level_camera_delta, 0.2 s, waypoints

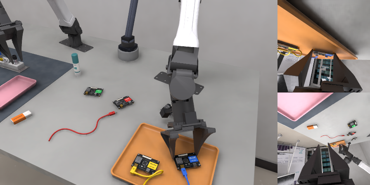R -400 367 660, 43 78 -45, 70 2 71, 26. L 128 513 398, 13 74 -66, 98 -1 18, 64. Camera 531, 0 61 80, 100 0 0

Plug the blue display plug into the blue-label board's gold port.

R500500500500500500500 L499500498500500500490
